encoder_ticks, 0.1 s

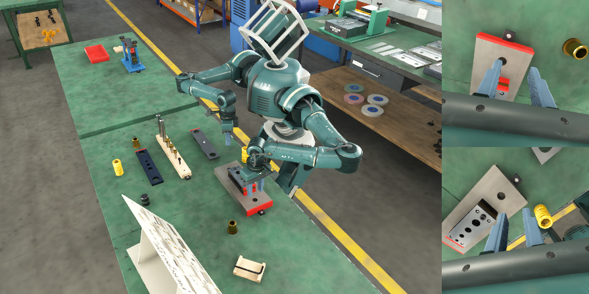R joints 89 6 -82 111 -88 97 135, 298 54 165, 0 0 -100, -48 -88 0, 23. L joints 75 83 -76 128 87 -90 -41, 335 338 118, 1 0 -100, 100 8 1, 40. Torso joints 383. Base. Camera 860 1149 1067, -34 -72 -61, -89 46 -4
3055,2111,1112,3314,1042,3155,3579,23,2896,2991,1182,3502,3042,1026,1582,40,383,0,0,2048

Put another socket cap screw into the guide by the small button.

3071,2241,1140,3451,1091,3167,3592,23,2909,2879,1194,3490,3039,986,1844,29,382,0,0,2048
